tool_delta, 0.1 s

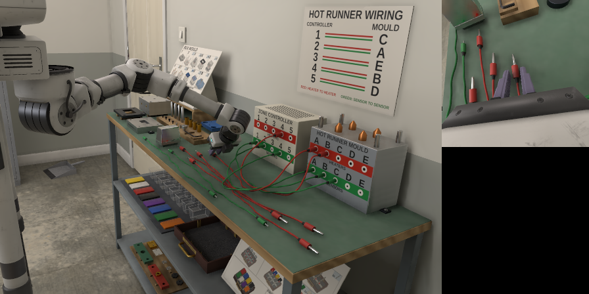R -7 482 1363, -34 70 63, 88 1 47, 21. Base. Camera 505, 1 32 95, 100 -3 0

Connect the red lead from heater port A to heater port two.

R498500506500500500500 B500500500
